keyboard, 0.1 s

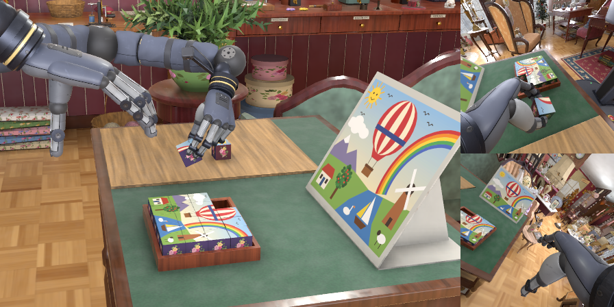R -158 265 773, 20 98 5, 95 -21 24, 96, tips 15 -12 123, 21 106 124, 4 106 125, -13 107 122, -28 104 102. L -74 474 1313, -47 87 -12, -25 0 97, 36, tips 15 -18 124, 24 -69 126, 7 -69 125, -10 -41 57, -22 -41 51. Camera 578, 1 35 94, 100 -2 0

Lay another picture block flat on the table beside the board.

L> f5 s2 j1 x15
